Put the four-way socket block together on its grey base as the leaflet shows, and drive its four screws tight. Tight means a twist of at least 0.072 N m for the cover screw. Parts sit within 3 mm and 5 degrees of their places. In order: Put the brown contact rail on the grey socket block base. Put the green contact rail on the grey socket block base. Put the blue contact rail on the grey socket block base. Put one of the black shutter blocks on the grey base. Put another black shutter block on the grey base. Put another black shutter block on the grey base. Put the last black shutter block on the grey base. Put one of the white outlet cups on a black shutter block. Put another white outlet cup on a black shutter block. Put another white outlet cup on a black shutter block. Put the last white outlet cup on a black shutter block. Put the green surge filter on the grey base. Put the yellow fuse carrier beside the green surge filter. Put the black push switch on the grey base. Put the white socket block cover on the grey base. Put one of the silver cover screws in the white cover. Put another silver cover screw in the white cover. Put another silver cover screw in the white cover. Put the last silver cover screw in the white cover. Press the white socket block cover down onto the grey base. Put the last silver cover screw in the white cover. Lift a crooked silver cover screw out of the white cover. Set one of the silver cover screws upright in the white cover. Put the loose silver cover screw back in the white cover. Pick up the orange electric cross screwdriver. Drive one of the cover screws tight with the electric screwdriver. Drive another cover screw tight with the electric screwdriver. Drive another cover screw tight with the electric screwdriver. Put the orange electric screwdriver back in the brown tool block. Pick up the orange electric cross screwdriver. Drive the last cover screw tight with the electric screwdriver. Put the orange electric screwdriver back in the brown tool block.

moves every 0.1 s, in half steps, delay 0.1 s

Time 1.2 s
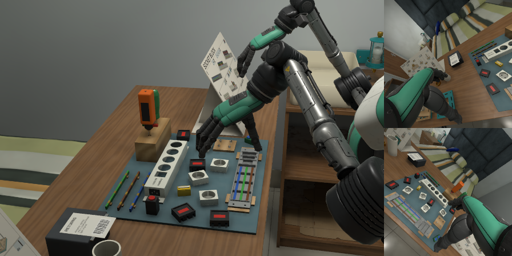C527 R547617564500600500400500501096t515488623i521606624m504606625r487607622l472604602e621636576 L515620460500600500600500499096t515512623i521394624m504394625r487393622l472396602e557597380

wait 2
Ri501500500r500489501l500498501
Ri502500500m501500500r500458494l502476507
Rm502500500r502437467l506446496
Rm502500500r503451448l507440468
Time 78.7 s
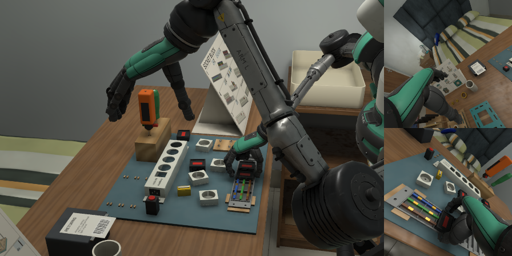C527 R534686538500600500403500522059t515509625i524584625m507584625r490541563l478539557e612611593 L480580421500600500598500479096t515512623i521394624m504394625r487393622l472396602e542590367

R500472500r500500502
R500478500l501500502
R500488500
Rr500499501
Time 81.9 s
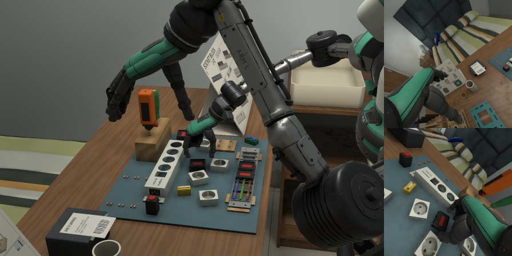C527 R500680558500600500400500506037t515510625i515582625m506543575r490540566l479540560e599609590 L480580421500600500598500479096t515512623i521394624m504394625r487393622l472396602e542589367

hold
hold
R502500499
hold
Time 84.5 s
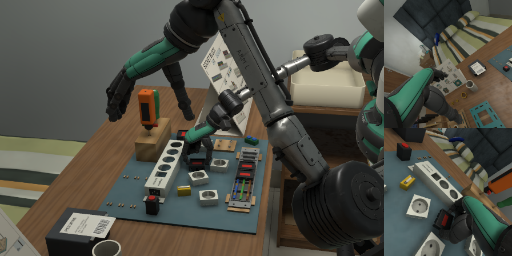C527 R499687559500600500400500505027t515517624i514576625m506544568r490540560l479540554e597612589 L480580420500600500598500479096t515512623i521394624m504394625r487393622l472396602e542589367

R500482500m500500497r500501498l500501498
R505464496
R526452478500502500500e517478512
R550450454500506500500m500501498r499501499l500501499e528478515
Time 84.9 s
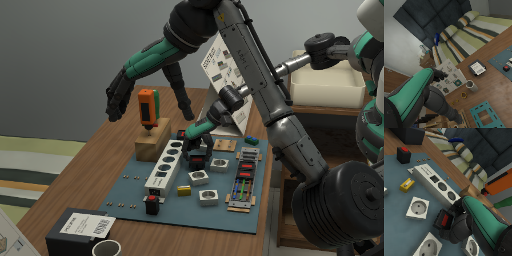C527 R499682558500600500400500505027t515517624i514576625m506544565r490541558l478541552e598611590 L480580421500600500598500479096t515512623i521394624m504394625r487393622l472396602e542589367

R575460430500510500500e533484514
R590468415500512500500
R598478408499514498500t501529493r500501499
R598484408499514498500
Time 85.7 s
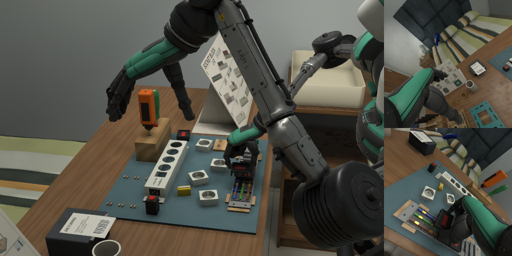C527 R530675528500600500402500520028t515517624i514575625m506545563r490542556l478542551e605611592 L480580420500600500598500478096t515512623i521394624m504394625r487393622l472396602e542589367

R503528497
hold
hold
R500500500
Rt500529492r500501499e496494501
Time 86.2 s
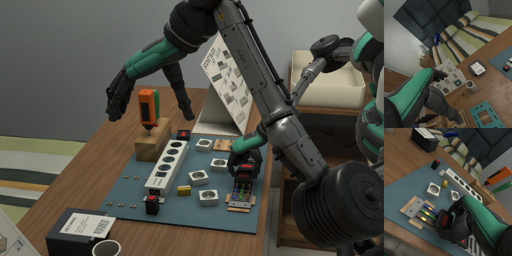C527 R532680527501600500402500520028t515517624i514575625m506545563r490542556l478542551e604613591 L480580421500600500598500478096t515512623i521394624m504394625r487393622l472396602e542589367

hold
hold
hold
R499504498498504501500
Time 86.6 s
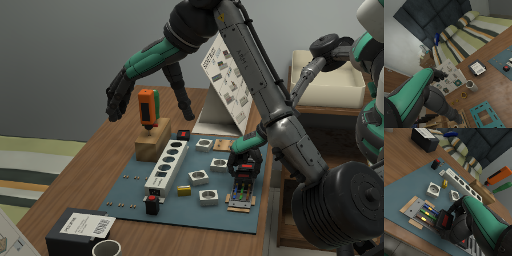C527 R531680527501600500402500520028t513517624i514576625m506545563r490543556l478542551e603613591 L480580420500600500598500479096t515512623i521394624m504394625r487393622l472396602e542590367

R499508498498508501500
R497514500
R497518500t504529493
R500516500
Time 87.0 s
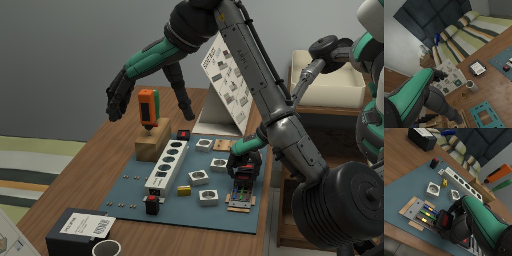C527 R531682527500600500403500524028t513517624i514576625m506545563r490543556l478542551e603614590 L480580420500600500598500479096t515512623i521394624m504394625r487393622l472396602e542590367

hold
R503502500
R504502499
R507502499
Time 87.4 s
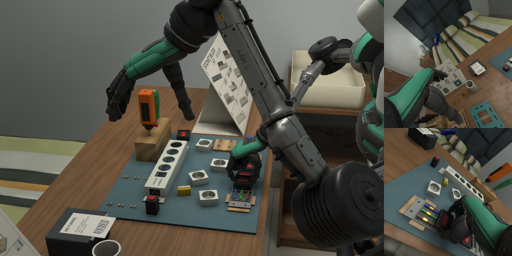C527 R531684527500600500403500524028t514517624i514575625m506545563r490543556l478542551e602615590 L480580420500600500598500479096t515512623i521394624m504394625r487393622l472396602e542590367

R506500498
R503502497
R502504499
R501504502
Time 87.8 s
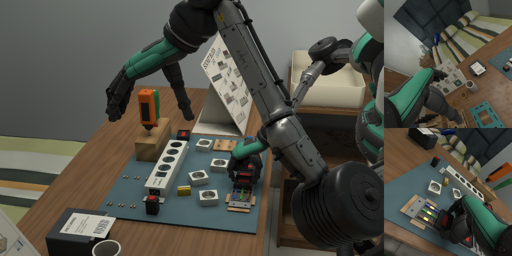C527 R532684527500600500403500524028t514517624i514576625m506545563r490543556l478542551e603615590 L480580421500600500598500479096t515512623i521394624m504394625r487393622l472396602e542590367

R499504506
R498506504
R498506501
R499508498
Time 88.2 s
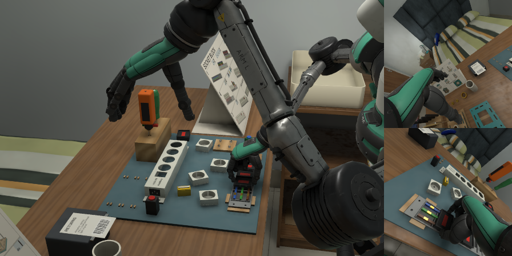C527 R531685527500600500403500524028t514517624i514575625m506545563r490543556l478542551e603615590 L480580420500600500598500479096t515512623i521394624m504394625r487393622l472396602e542590367

R499508498
R500506500
hold
hold
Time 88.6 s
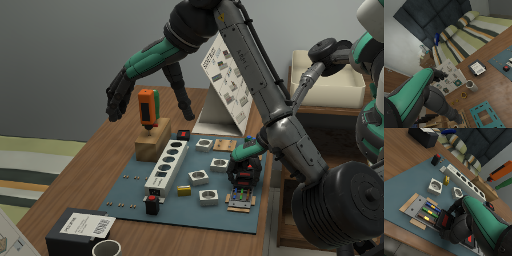C527 R531686527500600500403500524028t514517624i514575625m506545563r490543556l478542551e602616590 L480580421500600500598500478096t515512623i521394624m504394625r487393622l472396602e542590367

Rt502522495i504477495
Rt500508499i501492499
Rt500499500i500501500
Rt500499500
Rt500499500i500502500
Rt500498500i500502500
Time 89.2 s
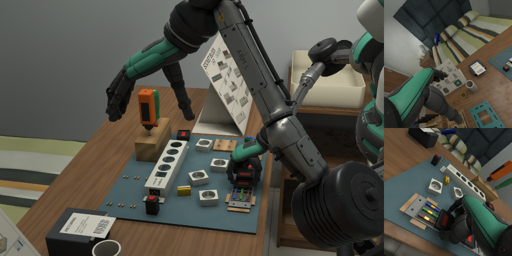C527 R531686527500600500403500524032t514514624i514578625m506545563r490543556l478542551e602616590 L480580420500600500598500479096t515512623i521394624m504394625r487393622l472396602e542590367

Rt501494500i500505500m500500502r500499501l500499501
Rt501494500i500506500m500499506r500499502l500500503
Rt501496500i501504500m500500506r500500505l501498505
Rt501499500m500500506r500499504l500499503
R500496500t501503500i501498500m500500506r500498508l501498505
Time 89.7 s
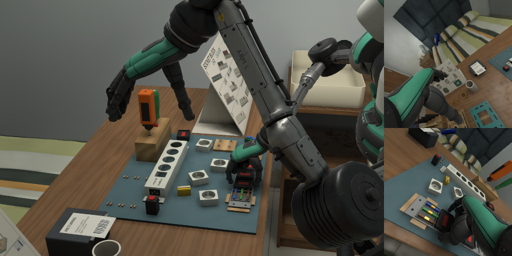C527 R531686527500600500403500524040t515509624i514584625m506544568r490542558l478541554e602616590 L480580420500600500598500479096t515512623i521394624m504394625r487393622l472396602e542590367

R500484500t501507500i501494500m500499503r500499505l501499503
R498472504500502500500t500502500i500499500m500500503r500500504l501499503
R491470518498508501500
R482478535496518501500m500500501r500500501l500500501
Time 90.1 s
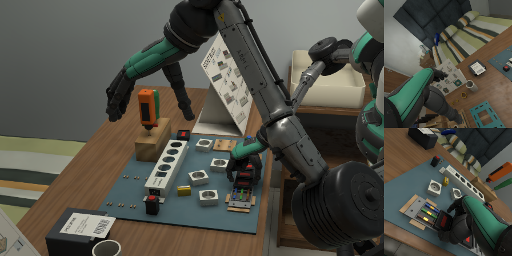C527 R531684527500600500403500524033t516513624i515580625m506543573r490540565l479539559e603615590 L480580420500600500598500479096t515512623i521394624m504394625r487393622l472396602e542590367

R469486557494528502500
R461490572494536502500t500499500
R455492581494542502500
R454494582494544502500e500490503
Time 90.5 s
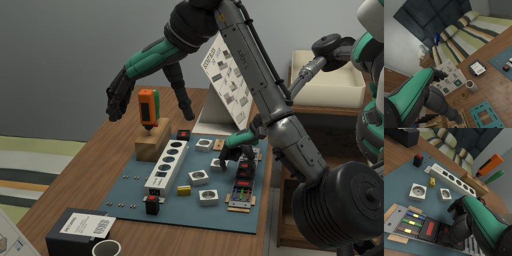C527 R526680537498600496409500540036t515511624i515582625m506544574r490540566l479539560e605613591 L480580420500600500598500479096t515512623i521394624m504394625r487393622l472396602e542590367

R454496582494542505500e496490501
R454496582494542505500e492492499
R455498584495542507500
R455498584495544507500
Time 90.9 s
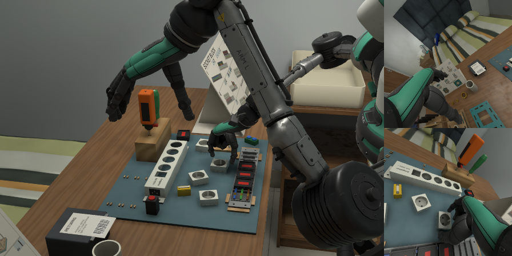C527 R517680554494600493425500566037t515511624i515582625m506544574r490540566l479539560e604611592 L480580420500600500598500478096t515512623i521394624m504394625r487393622l472396602e542590367

R457500583497544505500
R457498583497544505500
R455498581498542507500
R455500584496542508500
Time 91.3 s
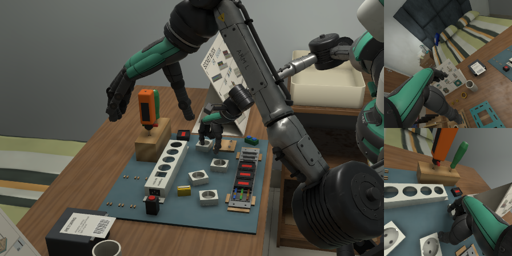C527 R508679571488599492448500585037t515511624i515582625m506544574r490540566l479539560e601612590 L480580421500600500598500479096t515512623i521394624m504394625r487393622l472396602e542590367

R455500581498542507500
R455500581499544508500
R455500581499544508500e455506477
R455504581499542508500e450504474
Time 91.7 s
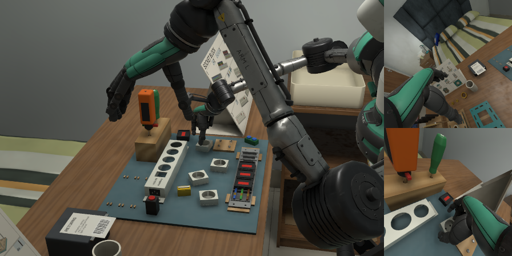C527 R499679588481598495475500597037t515511624i515582625m506544574r490540566l479539560e595614588 L480580421500600500598500479096t515512623i521394624m504394625r487393622l472396602e542590367

R459504573501538507500
R464508563502534506500
R473508546502526506500
R481510531501518504500
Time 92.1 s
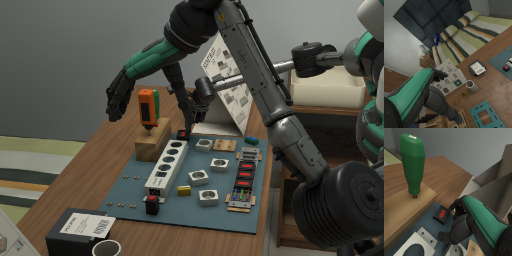C527 R490681603476597500502500600037t515511624i515582625m506544574r490540566l479539560e585615582 L480580421500600500598500479096t515512623i521394624m504394625r487393622l472396602e542589367

R491506515
hold
hold
hold
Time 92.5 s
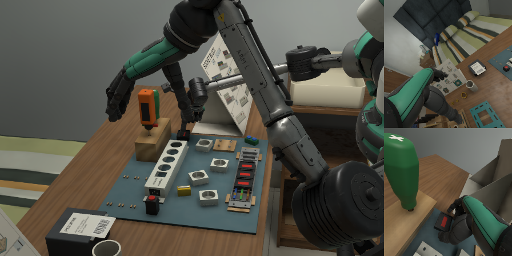C527 R488682608474597502510500599037t515511624i515582625m506544574r490540566l479539560e581616579 L480580420500600500598500479096t515512623i521394624m504394625r487393622l472396602e542589367

R500500500
R500506500
R500514503
R501520502
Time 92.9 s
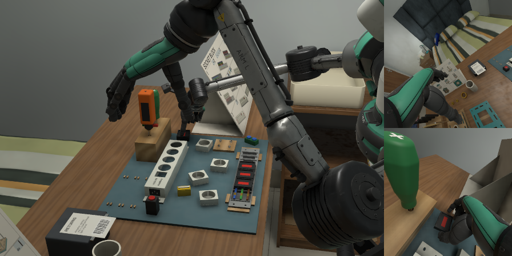C527 R488683608474597503510500599037t515511624i515582625m506544574r490540566l479539560e581617579 L480580420500600500598500479096t515512623i521394624m504394625r487393622l472396602e542589367

R501524502
R501520502
hold
hold
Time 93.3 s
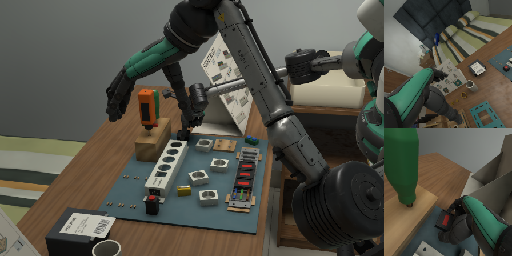C527 R488687608474597503510500599037t515511624i515582625m506544574r490540566l479539560e580618578 L480580421500600500598500479096t515512623i521394624m504394625r487393622l472396602e542589367

hold
Rt500505500i500495500
hold
Rt500505500i500495500
Rt500504500i500495500
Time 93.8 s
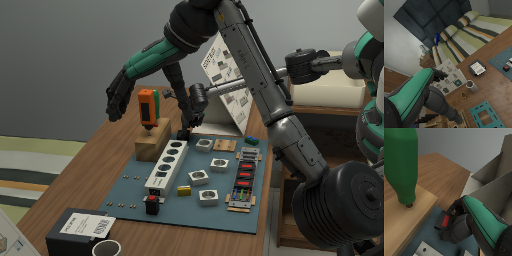C527 R488687608474597503510500599031t515515624i515578625m506544574r490540566l479539560e581618578 L480580421500600500598500479096t515512623i521394624m504394625r487393622l472396602e542589367

hold
Rt501515498i502485498m500500498r500500498l500501498
Rt502525494i503475494m500500497r500500497l501500497
Rt502528493i503473493m500500497r500500497l501500497
Rt502530492i503470491m500500497r500500497l501500497
Rm500500497r500500497
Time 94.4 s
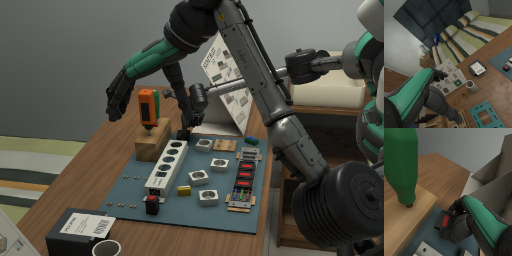C527 R488687608474597503510500599027t515517624i515576625m506544571r490540563l479539557e581618578 L480580420500600500598500479096t515512623i521394624m504394625r487393622l472396602e542589367

Rm500500497r500500497l500500498
Rm500500497r500500497l500500498
hold
R500496500m500500497r500501497l500501498
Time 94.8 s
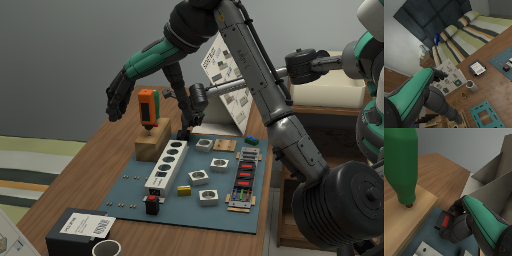C527 R488687608474597503510500599027t515517624i514576625m506544567r490540559l479539554e581618578 L480580420500600500598500479096t515512623i521394624m504394625r487393622l472396602e542589367

R500482500
R502466496m500500497l500501498
R509452482500492500500m500501498r499501499l500501499
R518448462500482500500
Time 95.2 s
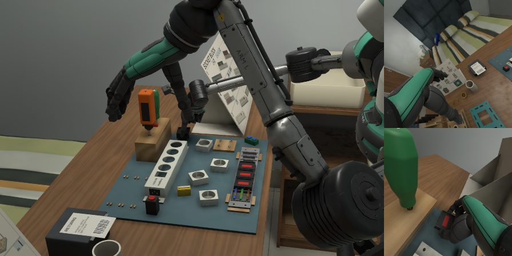C527 R488683608474597503510500600027t515517624i514576625m506544564r490541557l478541552e581617579 L480580421500600500598500479096t515512623i521394624m504394625r487393622l472396602e542589367

R528452440500472500500
R537462423500464500500t501529492r500502499e556476539
R542474413500460500500
R543480410500458500500
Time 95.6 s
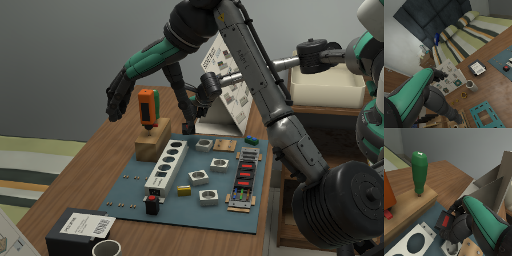C527 R494674595474596498490499599028t515517624i514576625m506545563r490543556l478541551e590613586 L480580421500600500598500479096t515512623i521394624m504394625r487393622l472396602e542589367

R541486409499458498500
R541488409499456498500
R544490409499456498500
R544492409499456498500
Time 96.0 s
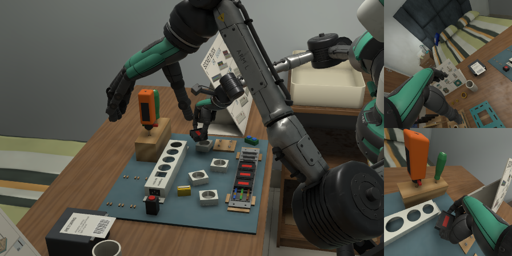C527 R502671576475596491462499592028t515517624i514576625m506545563r490543556l478541551e600611590 L480580420500600500598500478096t515512623i521394624m504394625r487393622l472396602e542589367

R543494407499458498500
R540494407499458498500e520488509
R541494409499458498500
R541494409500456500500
